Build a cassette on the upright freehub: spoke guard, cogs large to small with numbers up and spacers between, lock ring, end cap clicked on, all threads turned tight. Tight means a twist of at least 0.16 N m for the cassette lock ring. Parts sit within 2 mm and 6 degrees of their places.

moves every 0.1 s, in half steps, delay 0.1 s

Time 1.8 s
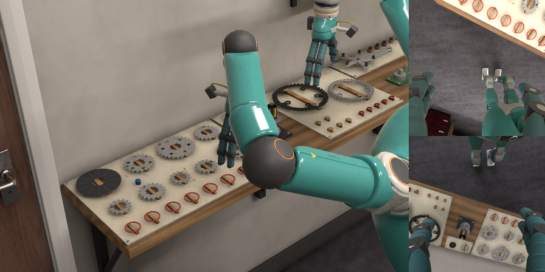C533 R566697632500600500449500414126t500425646i512574647m488574647e616660683 L511703559500600501550499586126t500575645i512426647m488426647e520669488

hold
B500501500
B501503500
B503507500
B504511500
B506514500
B507517501
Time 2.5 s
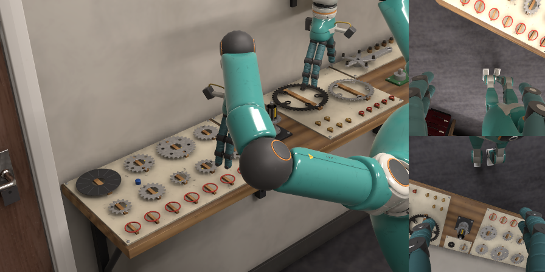C533 R564697630500600500449500414126t500425646i512574647m488574647e613660681 L509703558500600501550500586126t500575645i512426647m488426647e518669487

B508520501
B509522500
B510525500
B511528501
B512531501
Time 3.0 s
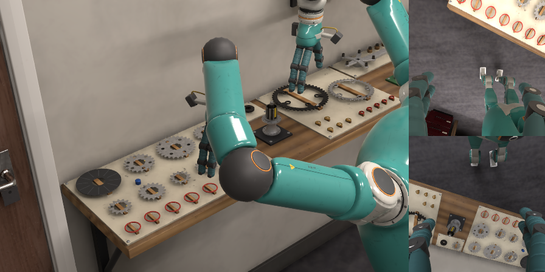C533 R554697623500600500449500414126t500425646i512574647m488574647e604660674 L499703550500600501550499586126t500575645i512426647m488426647e508669479

B513532501
B513534501
B514536500
B515537500
B515538501
